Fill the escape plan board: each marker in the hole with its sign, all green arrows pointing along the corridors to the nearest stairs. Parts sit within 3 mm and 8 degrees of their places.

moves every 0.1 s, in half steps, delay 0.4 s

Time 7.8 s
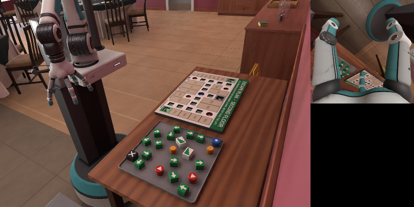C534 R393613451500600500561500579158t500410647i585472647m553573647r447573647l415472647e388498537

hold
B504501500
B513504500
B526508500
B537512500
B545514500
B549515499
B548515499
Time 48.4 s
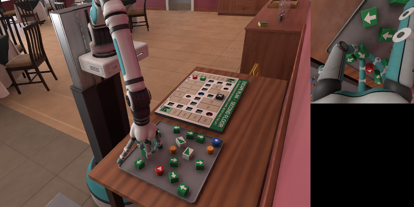C534 R473659406500600500577500437031t500478646i611464631m514519646r486520646l388464630e451513457

R502496503t500510495i493502504m496491496r503493497l506502504
R510492517t500513494i493502504m495490495r504492496l503501502
R522488533i493502504m495489495
R540488555500498500500i493502504r504492496
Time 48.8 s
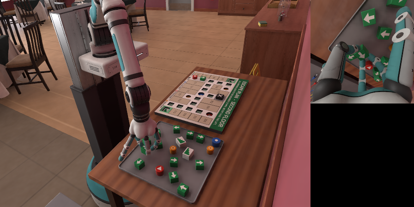C534 R473657406500600500577500437030t500478646i602467638m513519646r486520646l396466637e450510459

R556492574i494502503
R565494589500498500500
R571496598
R574498603502498499500
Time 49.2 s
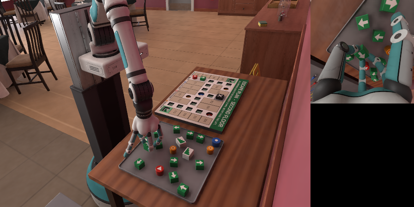C534 R477655411500600500577500437030t500478646i594469642m513519646r486520645l403469642e451509461

R575500602502498499500
R574498600502498499500
R574498600502496499500
R574498600
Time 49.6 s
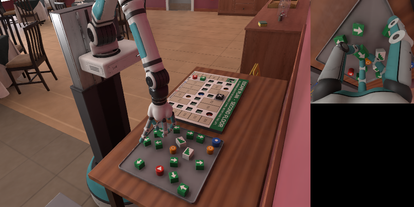C534 R492655430499600500578500438030t500478646i590471645m513519646r486520645l403469642e459505470

R574498600501498497500t500513493m496488494r503491496
R573498598501498497500
R573500598502498499500
R574500600502498499500
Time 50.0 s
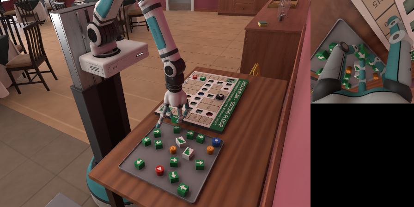C534 R509655452499600500580501440030t500478646i589471645m513519646r486520645l403469642e469503481

R574498600502496499500
R573498598
R573498598502498499500
R574498600
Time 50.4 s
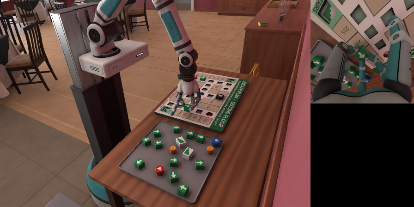C534 R525655473499600500580500441029t500478646i589471645m513518646r486520645l403469642e477504493

R574498600502498499500
R573498598501496497500m497488495
R573498598
R573498598502498499500
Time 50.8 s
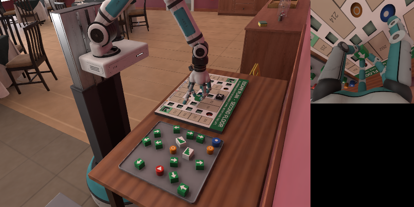C534 R542655495499600500581500442029t500478646i589471645m513518646r486519645l403469642e485507505

R573498598502498499500
R573498598502498499500
R572498597502498499500
R562500584502498499500
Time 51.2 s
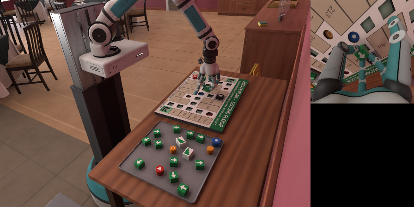C534 R558655517500600499583500444030t500478646i589471645m513518646r486519645l403469642e492513517

R549504569
R532510546501498497500
R518512526
R506508510
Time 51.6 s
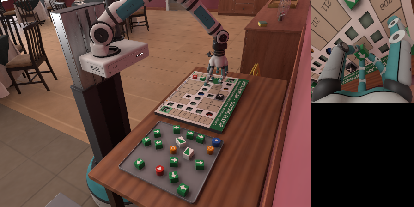C534 R575655538499600500583500445030t500478646i589471645m513518646r486519645l403469642e498523527

R499500503
hold
hold
Rm498487494r502491496
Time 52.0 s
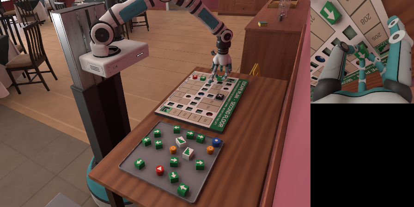C534 R582657547500600500584500446030t500478646i589471645m513518646r486519645l403469642e502531533

hold
R496496498
hold
hold
hold
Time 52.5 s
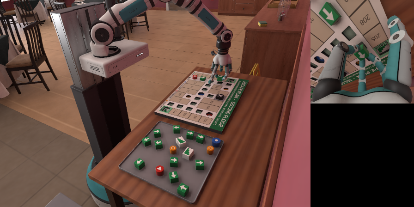C534 R581658547500600500584500446030t500478646i589471645m513518646r486519645l403469642e502531533

R496508498500502500500
R496518498500504500500
R496518498m497489495r501492497
R497512499
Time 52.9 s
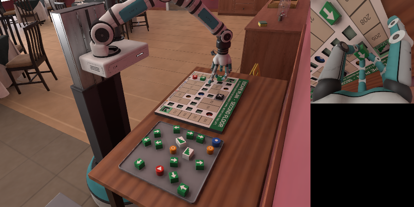C534 R581657547500600500584500446029t500478647i589471645m514518646r486519645l403469642e502531533

R497506499
R498506501
R498510501
R497514499
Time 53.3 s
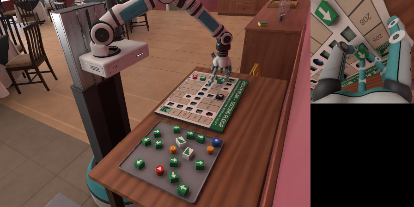C534 R581661546500600500583500444029t500478647i589471645m514518646r486519645l403469642e503533533

R497510499
hold
hold
Rt500511495m498492496r501494498l498499499
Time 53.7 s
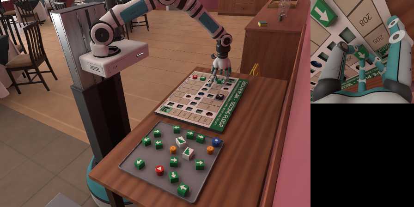C534 R581663546500600500583500444029t500478647i589471645m514518646r486519645l403469642e504535533

R499500498t500504498m499497499r500498499l499500500
Rt500499500m501500500r499500500
Rr499500500l501500501
Rt500499500m501501500r499501500
R497496499
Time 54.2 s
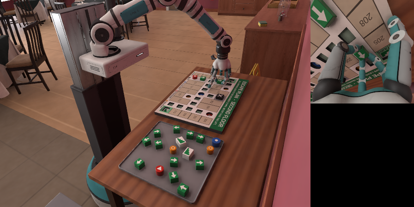C534 R581664546500600500583500444030t500478646i589471645m514518646r486519645l403468642e504536533

R497482499t500497500i502500499m502503500r498503500l498500499
R496468498500502500500t500493500i509497495m504505500r496505501l494498496
R491464485500506500500i513496492l492497494
R483470464500512500500t500497500i513496492m502503500
R473478439500522500500i511496492r499501500l491497493
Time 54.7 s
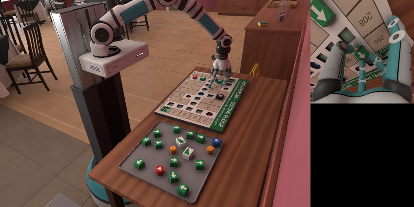C534 R581665546500600500583500444034t500475647i589471645m514519646r485521645l403468642e504536533

R465486418500530500500i508497494r500499500
R457492402500536500500i507498495r500499500l495498495
R454496392500538500500i505498496l496499497
R452498389500540500500i504499497l494498494
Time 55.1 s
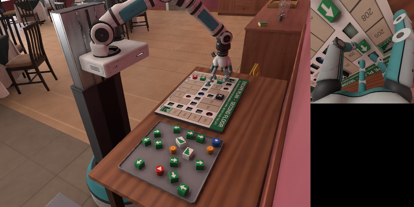C534 R580658543500600500580500440045t500469647i601467638m518524646r482525646l397466638e502530531

R452498389500540500500l493498493
R452498389498540501500
R451498387498540501500l498499498
R452496389500540500500l498499498
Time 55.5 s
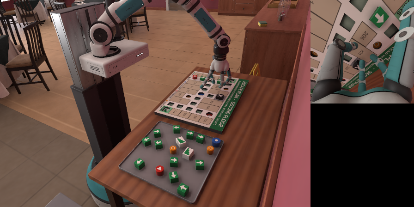C534 R572657522500600500563500422045t500469647i611464631m518524646r482525646l393465635e498522521

R452498389500540500500
R452498389498540501500l496499496
R452498389498540501500
R452498389498540501500
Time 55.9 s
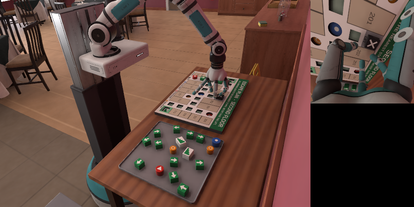C534 R562657498500600500536500407045t500469647i613464629m518524646r482525646l391464633e494518508

R452498389498540501500l498499498
R452498389500540500500
R452498389500540500500
R452498389498540501500l496499496
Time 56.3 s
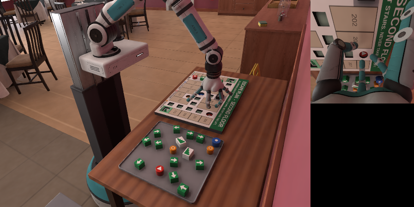C534 R551657474500600501507501400045t500469647i613464629m518524646r482525646l391464633e490516496

R454498390497540499500
R459502405497534499500
R465508423498528501500
R476516449500520500500
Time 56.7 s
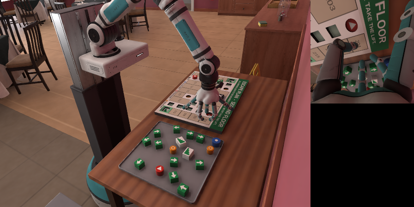C534 R541657450500600501476501403045t500469647i613464629m518524646r482525646l392464633e484516483

R487518471500512500500
R493512488
hold
hold
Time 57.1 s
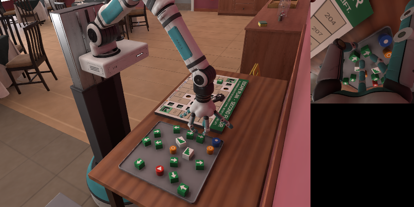C534 R533658429500600500452500412045t500469647i613464629m518524646r482525646l391464633e480519473

hold
hold
hold
hold
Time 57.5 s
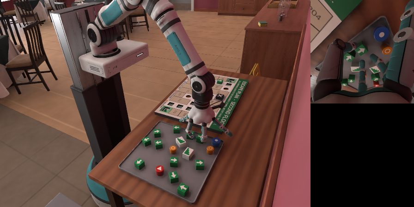C534 R531661425500600501447500415045t500469647i613464629m518524646r482525646l391464633e480522470

R498500501
hold
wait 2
R498510501t500504499m498498500r502498500
R498522501t500506499m497497500r503497500
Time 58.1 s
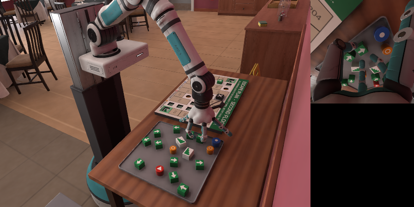C534 R531661425500600500447500415045t500469647i613464629m518524646r482525646l391464633e480522470

R498522501t500505500m497497500r503497500
R498512501t500504500m497496500r503496500
R498506501t500504500m498496500r502496500
R497500499t500504500m497496500r502496500
R497488499t500500499m500499500r500499500
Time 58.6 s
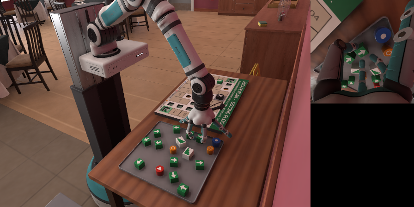C534 R531663425500600500447500415042t500471646i613464629m517524646r483524646l391464633e481524469

R497476499t500503498i499500501m498497498r502498498l497499497
R498460501t500507496i496501503m497495497r503495497l499500500
R498452501t500509496i493502506m496494496r504494496l503501503
R498466501m497495497r503495497l506502504
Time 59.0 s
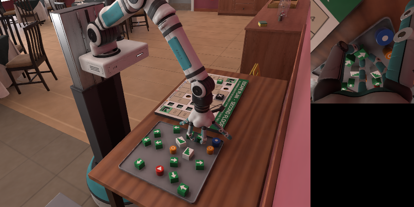C534 R531665425500600500447500415032t500476647i613464629m514520647r486520647l391464633e481525469

Ri494502505r503495498l506502505
Ri494502505m498494498r502496499l506502505
Ri494502505l506502504
R499498503t500509496i494502504m497493497r502494498l503501502
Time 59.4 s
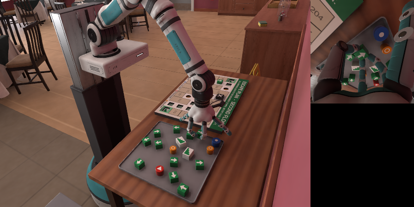C534 R531658426500600500447500415030t500477646i609465633m513519646r487519646l392465633e479520471

R503492517t500511495i497501502m496491495r503492496l502501501
R508488537m495490495l503501502
R518488564t500512494i497501501l504501502
R524492586l504501502
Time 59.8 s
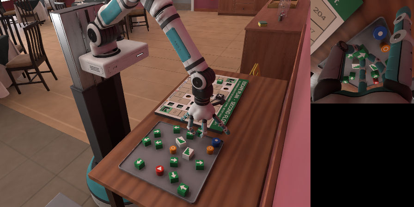C534 R531657425500600500447500415029t500477646i602467638m513519646r488519646l399467639e479520471

R528496605i496501502m496490495
R530496612i495502503l503501502
R531498617i494502503l504501502
R531498617
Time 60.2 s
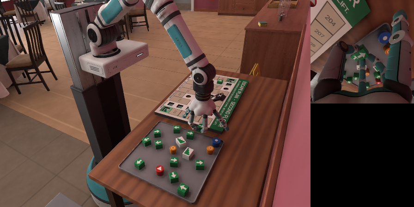C534 R534655433500600500447500415028t500478646i598468641m513519646r488518645l403468642e480517475

R531498617
R533498616502498499500m497490496l501501500
R533498616
R531498617r502492497l501501500
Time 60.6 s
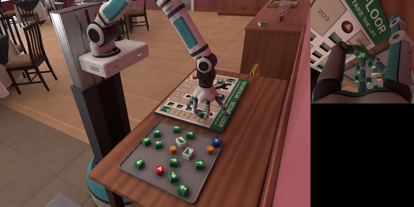C534 R541655457500600500447500415028t500478646i592470644m513519646r488518645l407470644e484513487

R531496617
R531498617
R531498617
R533498616
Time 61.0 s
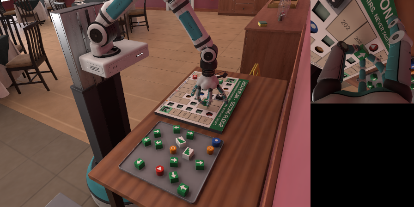C534 R548655483500600500448500415029t500478646i590471645m513518646r488518645l410471645e488512500

R531498617m498489495r501491496
R531498617
R533496616
R530498612
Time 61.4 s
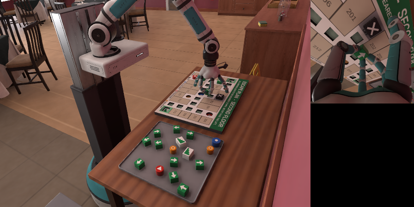C534 R556655508500600500448500415029t500478646i590471645m513519646r488519645l411471645e492513514

R527500598
R521506581
R513510553
R507512531
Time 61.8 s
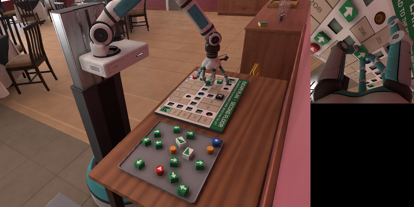C534 R562655531500600500448500415029t500477646i590471645m513518646r488518645l411471645e495517527

R501508513
hold
Rr500491497
hold
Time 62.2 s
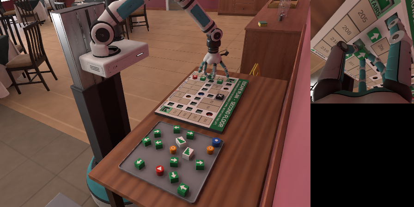C534 R569656551500600500448500415029t500477646i590471645m513518646r488518645l411471645e497523535

R497496499499498498500
hold
R497502499500500500500
R497514499
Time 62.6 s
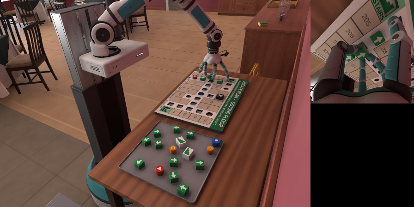C534 R569658553500600500448500415029t500477646i590471645m513518646r488518645l411471645e498524536

R497518499
R496514500
R496508500
R497506499
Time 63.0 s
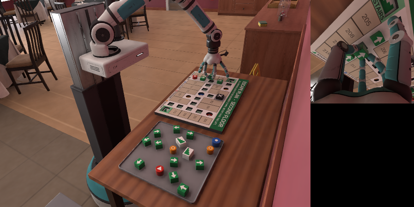C534 R569658553500600500449500414029t500477646i590471645m513518646r487518645l411471645e497524537

R497508499
R497514499m499489496r500491497
R498512501
hold
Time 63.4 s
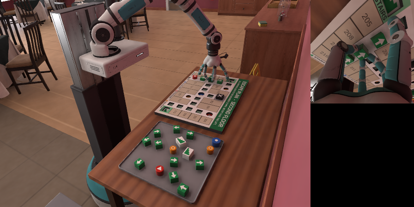C534 R569662553500600500449500414029t500477646i590471645m513518646r487518645l411471645e499526537

R497498499
hold
hold
R500500500t500507497m499494498r500495499
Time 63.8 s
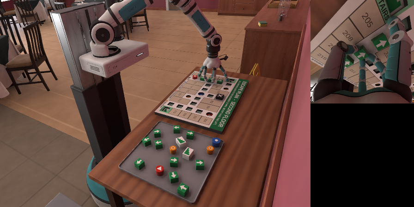C534 R569664553500600500449500414029t500477646i590471645m513518646r487518645l411471645e500528537

Rt500501500m500499500r500499500
Rt500499500m501500500r499500500
Rm501500500r499500500
Rt500499500m501500500r499501500
R497496499t500499500m502501500
R497482499t500495500i502499499m504504500r497504500l498499499
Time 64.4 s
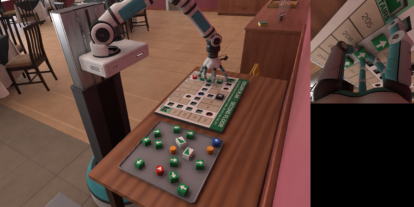C534 R569664553500600500449500414030t500477646i590471645m513519646r487519646l411471645e500528537

R496468498t500494500i512496493m505505500r496504500l489496494
R491464482i516495491l487496492
R485470460500498500500i515495490m502502500l484495490
R480478432500494500500i511496491l486496490
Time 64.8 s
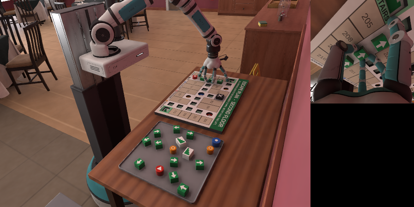C534 R569664553500600500449500414034t500475646i590471645m514520646r486520646l411471645e500528537

R475486408500492500500i504498496l490497492
R468494389500492500500i504499497
R464496379498490501500l497499497
R464498375498490501500i504499496
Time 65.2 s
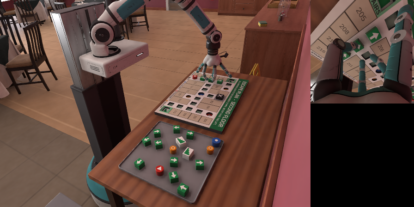C534 R567658547500600500450500414045t500469646i606466635m518525646r483524646l395466636e497523535

R464498375500490500500i504499497
R464498375500490500500i504499496
R464498375498490501500
R464498375497490499500i503499497
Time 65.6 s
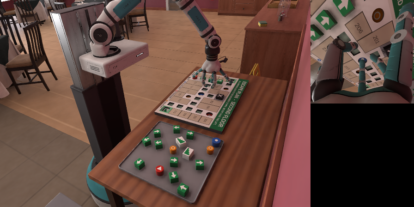C534 R561657523500600500456500410045t500469646i608465634m518525646r483524646l388464630e495517523

R464496375497490499500
R462498376500492500500
R464498375500492500500
R464498375498490501500
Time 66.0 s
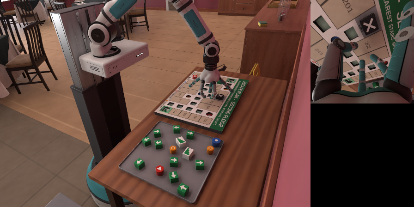C534 R553657496500600500463500407045t500469646i611464631m518525646r483524646l388464629e492514509

R464498375498490501500
R464498375498490501500
R464498375498490501500
R465498376499490498500
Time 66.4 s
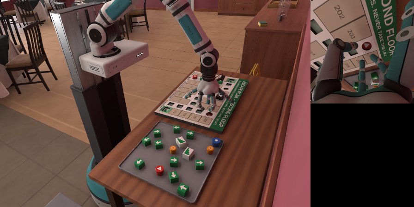C534 R546657468501600501469501405045t500469646i612464629m518525646r483524646l388464629e488514494

R465498376499490498500
R464498375498490501500
R466498374498492501500
R464498375498492501500
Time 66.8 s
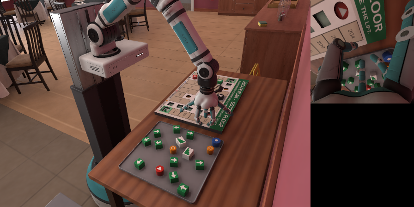C534 R538657441500600500477500403045t500469646i612464629m518525646r483524646l388464629e483517481

R464500379499490498500
R469504395499492498500
R474508415498494501500
R484514442498496501500
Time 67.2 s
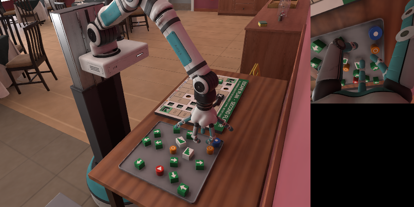C534 R531657414500600501484501401045t500469646i612464629m518525646r483524646l388464629e478523467

R489518467
R494512487497498499500
R498502497
hold
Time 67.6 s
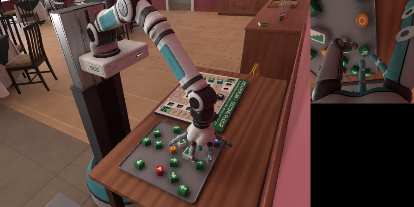C534 R525658392500600501490501401045t500469646i612464629m518525646r483524646l388464629e474533457

hold
R499512503t500503500m498498500r501498500
R501524502t500504500m497497500r502497500
R501522502t500504500m497497500
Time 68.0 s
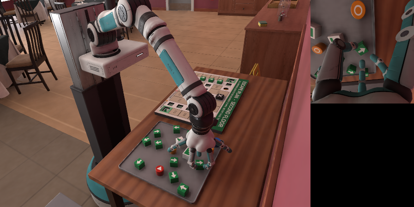C534 R524661389500600500491500400045t500469646i612464629m518525646r483524646l388464629e474537454

R500510500t500504500m498496500r502497500
R497504502t500504500m498496500r502497500
R497500502t500504500m498496500r502497500
R498488501t500504500m497496500r503497500
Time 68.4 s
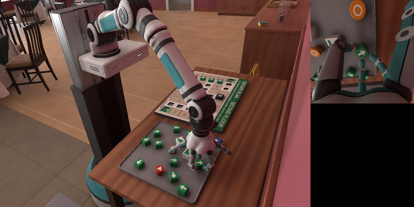C534 R524664389500600500491500400040t500472646i612464629m516523646r484522646l388464629e474539454

R498476501t500501499m499499499r501499499
R498460501t500504498i498500502m498497498r502497498l502500502
R498452501t500508496i494502505m496495496r503495497l504501504
R498466501t500509496m496494497l506502505
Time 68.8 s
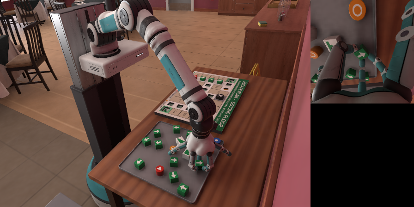C534 R524665389500600500491500400033t500476647i612464629m514520647r485520647l388464629e475540453

Ri494502505r503494498l506502505
Ri494502505l506502505
Ri494502505m497493497l506502505
R500498504t500510495i494502504m496492496r504493496l506502504
